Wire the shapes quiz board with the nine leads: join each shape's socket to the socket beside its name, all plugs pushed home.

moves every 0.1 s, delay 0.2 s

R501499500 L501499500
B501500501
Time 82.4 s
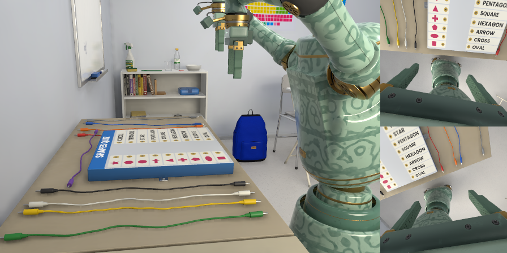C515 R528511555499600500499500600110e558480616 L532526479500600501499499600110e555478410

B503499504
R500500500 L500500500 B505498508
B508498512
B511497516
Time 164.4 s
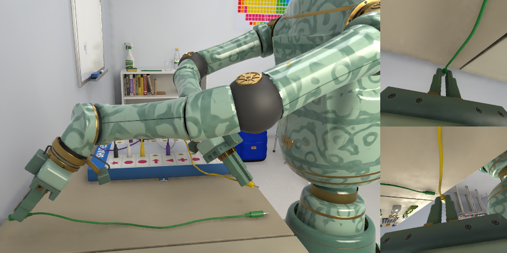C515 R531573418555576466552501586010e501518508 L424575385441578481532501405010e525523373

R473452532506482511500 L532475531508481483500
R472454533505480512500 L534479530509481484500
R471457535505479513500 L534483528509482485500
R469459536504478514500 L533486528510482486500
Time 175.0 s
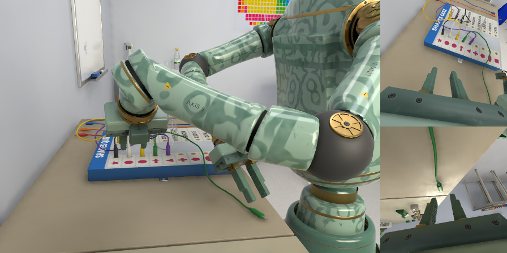C515 R538581402541571442582500557030e504523503 L471555411479571568596500529030e548534349

R499519498
R499516500
R500509500
hold
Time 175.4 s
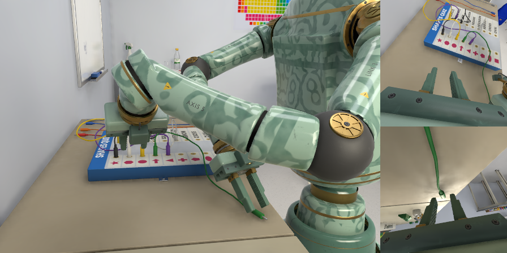C515 R537588401538571440585500553030e506528502 L471555411479571568596500529030e548534349

hold
R501503500501501500470
hold
hold
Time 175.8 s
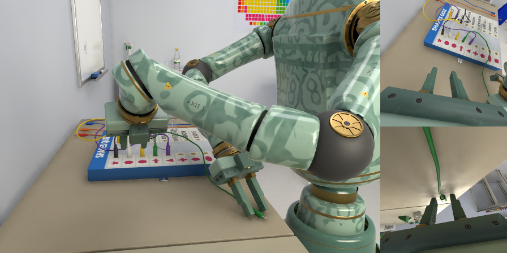C515 R537589401537570440585500553030e506528502 L471555411479571568596500529030e548534349

hold
R502501501501499501500
R501488502501497501500
R499473505502494501500
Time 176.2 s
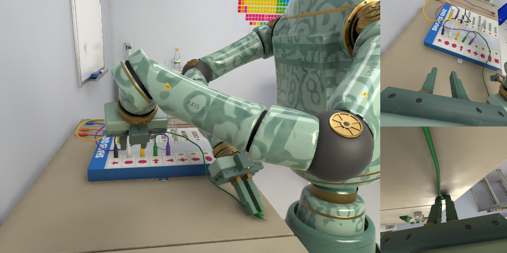C515 R537589401537571439585501552010e506527502 L471555411479571568596500529030e548534349

R496461514504486503500
R494455523507478505500
R493455528507475506500
R492458530507474507500
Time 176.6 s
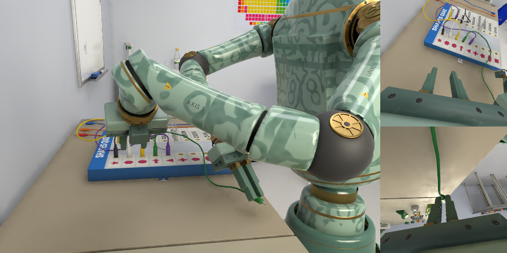C515 R536576405542575449576501565010e502516503 L471555411479571568596500529030e548534349

R492461531506474507500
R492463530506474508500
R492465530505474509500
R492466530504474510500
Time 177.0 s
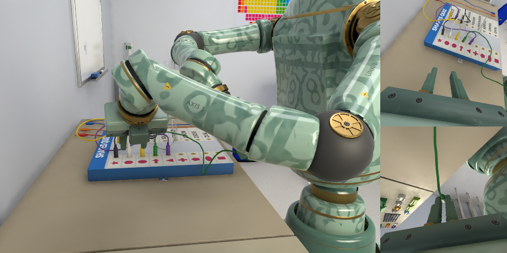C515 R532558418548584474546501589010e499501504 L471555411479571568596500529030e548534349

R491468531503474510500
R490471533502474511500
R490473535501475511500
R490475536500475511500
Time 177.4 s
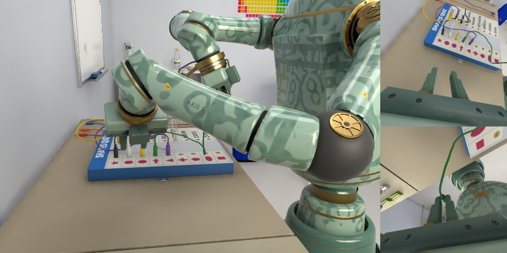C515 R528544432539592495509502600010e499487507 L471555411479571568596500529030e548534349

R490478538499475512500
R489480539498476512500
R487483541497476512500e502492536
R485486541496476512500e503498540
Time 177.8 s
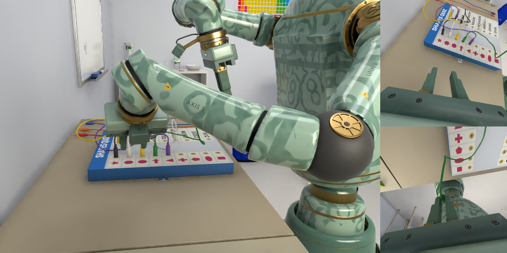C515 R523534448522598505471502596010e499478518 L471555411479571568596500529030e548534349

R481489539494476511500e504507545
R475491538493476511500
R467495539492477511500
R462498540490478510500
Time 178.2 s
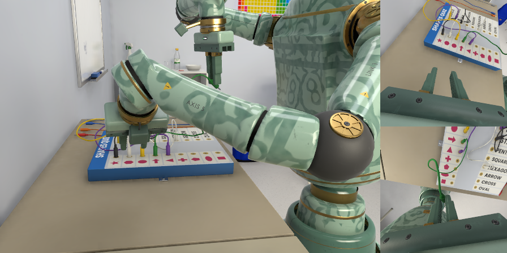C515 R515528465503600500438502579010e501481539 L471555411479571568596500529030e548534349

R461501544490480509500
R464503548490482508500
R471504553490484507500e541537557
R479507556489485506500e549532552
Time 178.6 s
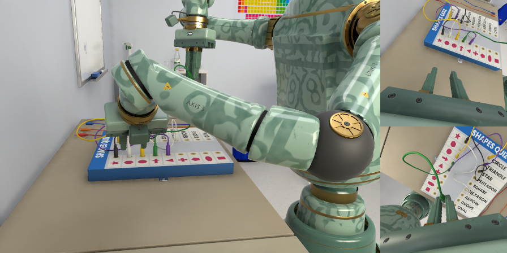C515 R498527483491598483416502555010e511496565 L471555411479571568596500529030e548534349

R489511557489486506500
R499516556489487505500
R510525550488487504500
R518535541487487504500
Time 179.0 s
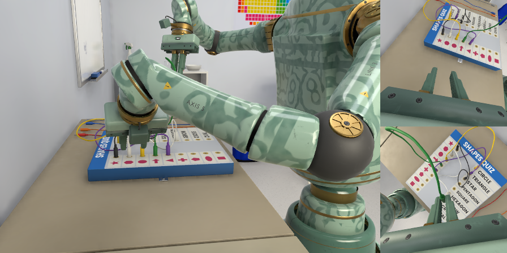C515 R490531508488593464406501534010e536505587 L471555411479571568596500529030e548534350

R520544527487488504500
R518551515487489504500
R511556507487490503500
R505555499488492502500
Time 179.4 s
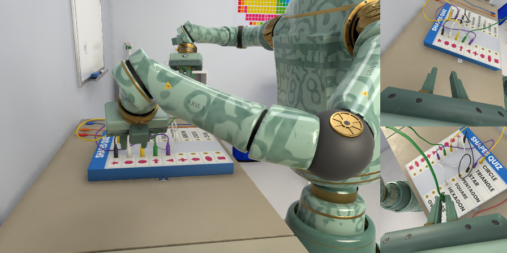C515 R497549523493583445401501515010e559495597 L471555411479571568596500529030e549534349

R501542479490493502500
R500526461492494501500
R499511459496497501500
R499502467e485515493
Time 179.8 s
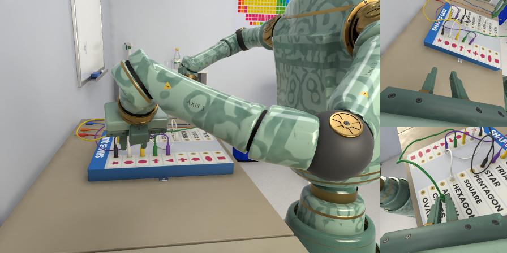C515 R498570518498572431400501503010e553507595 L471555411479571568596500529030e548534350

R500499482
R500498494
R501499499
hold
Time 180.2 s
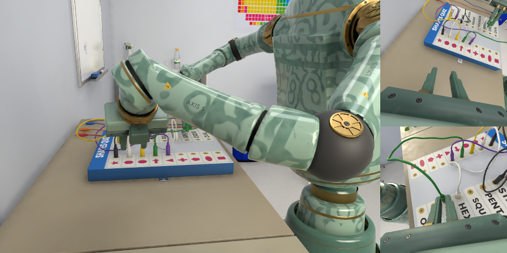C515 R498572506499571429400500502010e549511593 L471555411479571568596500529030e548534349

hold
hold
hold
hold
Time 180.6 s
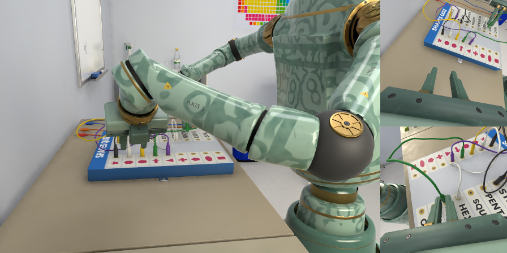C515 R498572506499571429400500502010e549511593 L471555411479571568596500529030e548534349

R500505500
R500510499
R501510499
R500507500
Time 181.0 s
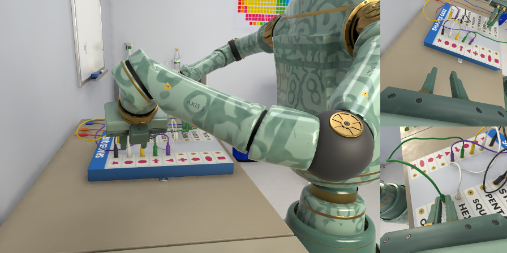C515 R498573506499571429400500502010e548512592 L471555411479571568596500529030e548534349

R500505500
R501505500
R501505501
hold
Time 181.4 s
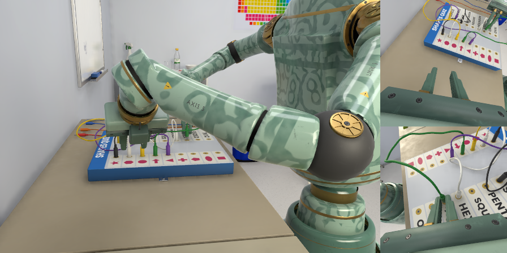C515 R498576506499570429400500502010e548513592 L471555411479571568596500529030e548534349

hold
hold
R501505501
R501509501
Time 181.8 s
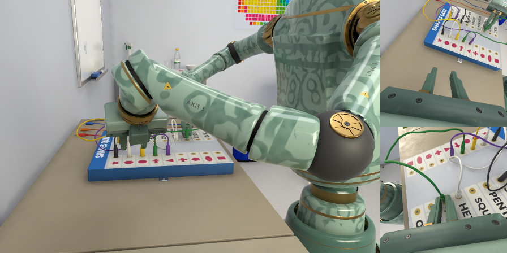C515 R498577506499570429400500502010e548514592 L471555411479571568596500529030e548534349

R501511502
R501512502
hold
hold
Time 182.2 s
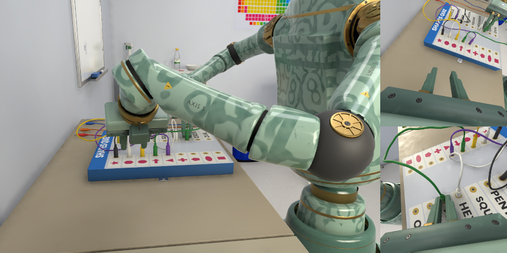C515 R498579506498569428400499502010e548515591 L471555411479571568596500529030e548534350

R501504501
R501500501
hold
R501502501
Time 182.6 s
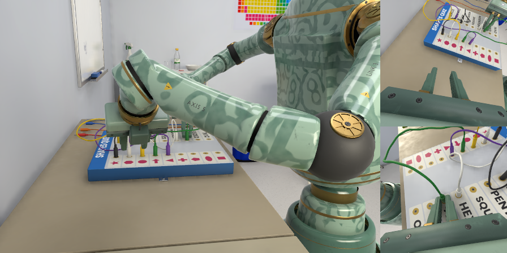C515 R498579506499570429400500502010e548515591 L471555411479571568596500529030e548535349

R501503501
hold
hold
R501503501501500499512
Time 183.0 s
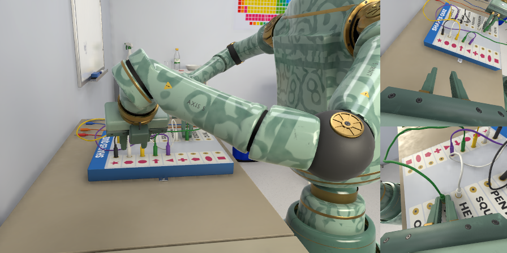C515 R498579506498570429400500502010e548515591 L471555411479571568596500529030e548534349

hold
hold
hold
R501494505 L502493500
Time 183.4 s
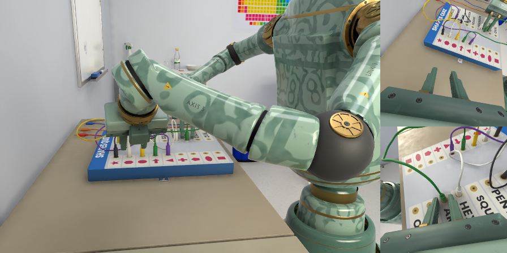C515 R498580506499570429400500502022e548515591 L471555411479571568596500529030e548534349

R501485514 L503483500
R501475519 L504471501
R500465519 L506461501
R500463513 L508457500
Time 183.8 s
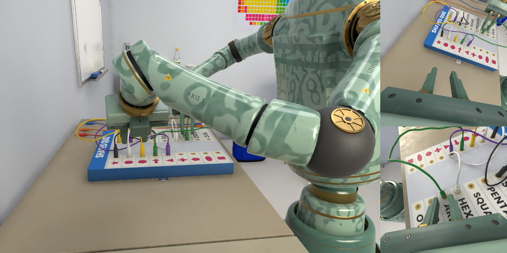C515 R498574511499571429400500502022e551510594 L472548411479571568596500529030e548531348

R501468504 L510457501
R501479499 L514468502
R500491499 L519485503
L517497502
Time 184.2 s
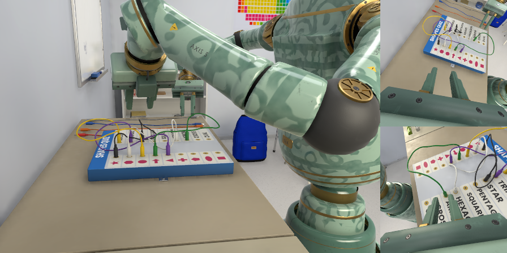C515 R498560514499571429400500502022e554502596 L477530412479571567596500529030e546522344

L508500501
hold
hold
hold
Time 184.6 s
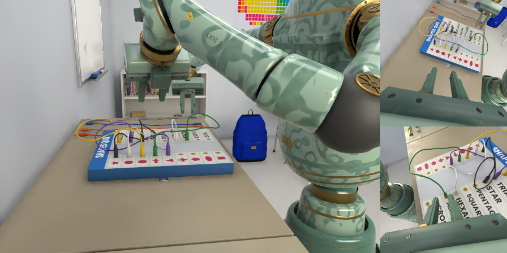C515 R498560514499571429400500502022e554502596 L481530413479571568596500529030e549522342

hold
B500497501
B499492502
B498487504
B498481506
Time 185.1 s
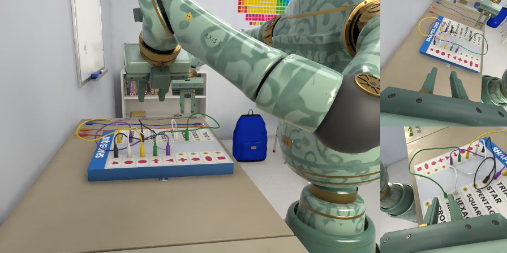C515 R498560515499571429400500501022e554502597 L481530413479570568596500529030e549522343

B497476508
B496471509
B496467510
B496462511
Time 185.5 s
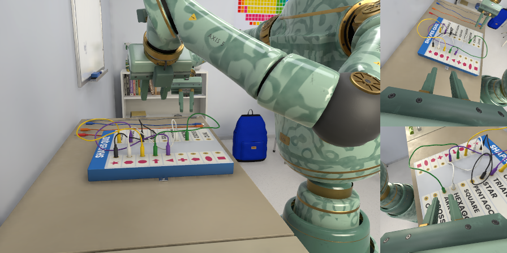C515 R497560522501571429400500499022e550502606 L482530420478571567595500531030e552522353

B495458513
B495455514
B495452515
B494450515
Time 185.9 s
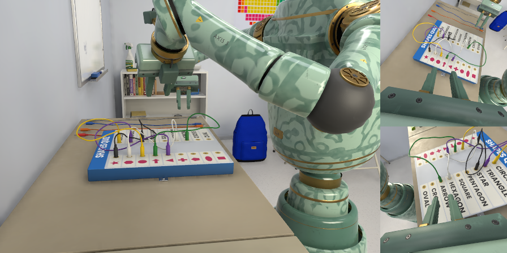C515 R494560535503571429400500496022e544502622 L483530433475571566594500535030e555522369

B494447516
B494445517
B494444517
B494445517
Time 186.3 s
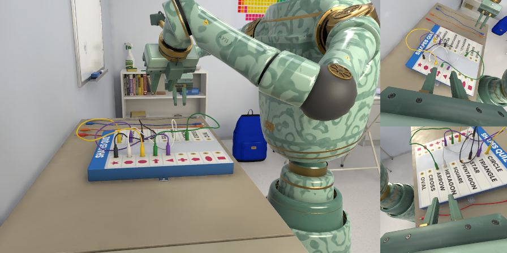C515 R489560553507571430400500491022e535502643 L483530450472571565592500539030e559522390

B494444518
B494444517
B494446516
B494447516
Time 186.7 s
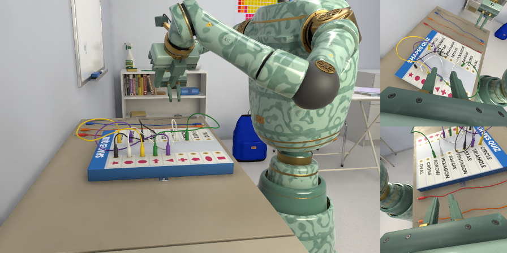C515 R483560571511571430401500485022e524502663 L483530468469571564590500544030e561522413

L501500500 B494450516
B495454515
B495457513
B495460512
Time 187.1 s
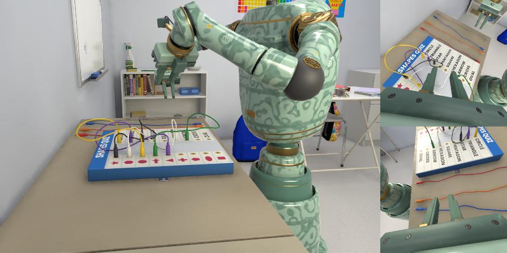C515 R477560589514571431402500481022e513502682 L482530486466571562587500549030e563522433

B496464511
B497468510
B497473508
B497478507
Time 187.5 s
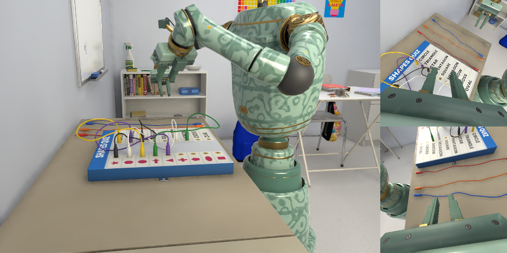C515 R472560601517571431403500477022e505502695 L480530499463571561586500552030e563522448

B498483505
B499489504
B499494502
hold
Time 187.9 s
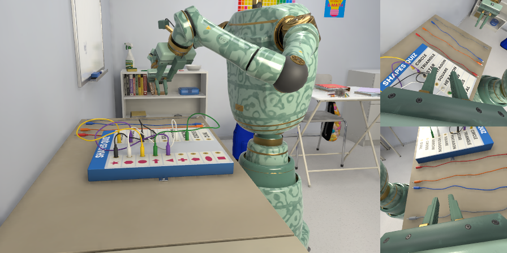C515 R469560608518571431403500475022e501502701 L479530505462571560585500553030e563522455

hold
hold
hold
R510500489505500501508
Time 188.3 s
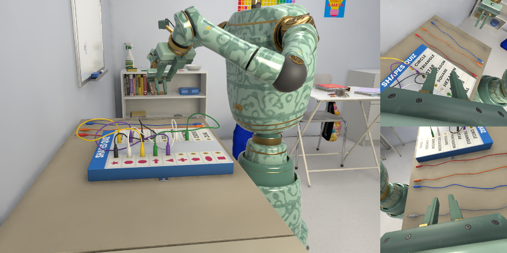C515 R469560608518571432403500475022e501502702 L479530506462571560584500554030e563522456

R519500477511500502500
R517499468518502504500
R511499464523505505500
R506500461524509505500
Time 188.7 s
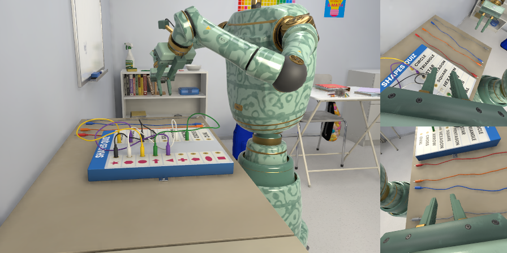C515 R475560599515581444403501476030e495509696 L479530506462571560584500554030e564522456

R505500460523512504500
R514499464523515503500
R524498471522516501500
R530499480521517500500
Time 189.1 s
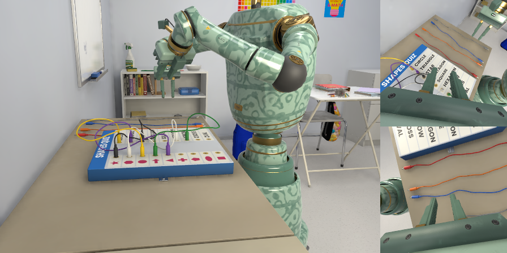C515 R479560582503597474400501493030e474518668 L479530506462571560584500554030e563522456

R532500488520519499500
R531501493518520497500
R527503494517520496500
R522505492516521495500
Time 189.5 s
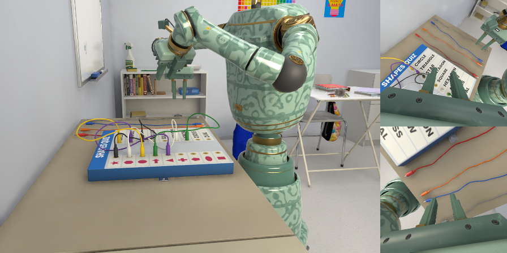C515 R492560576501600504402500521030e464508640 L479530506462571560584500554030e563522456

R518506489515522494500
R515506487513522493500
R514507486512522492500
R513509486510522491500
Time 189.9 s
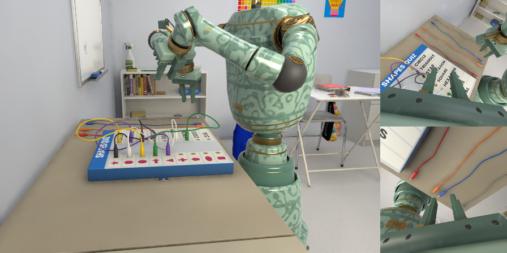C515 R501563571514596525414499552030e464502623 L479530506462571560584500554030e563522456

R512509487509522491500
R512510488508522490500e503515492
R512511487507523490500e503518496
R512511487506523490500e503518500
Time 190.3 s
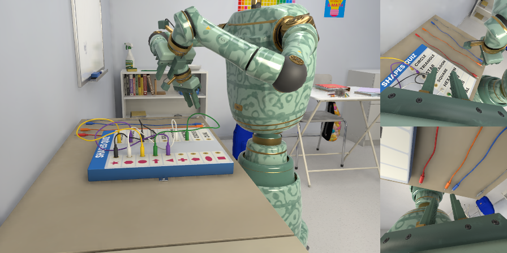C515 R506568565537588530437500578030e466506616 L479530506462571560584500554030e563522456

R512512487505523490500
R512514487504524489500
R511515487503523490500
R509519490501518492500
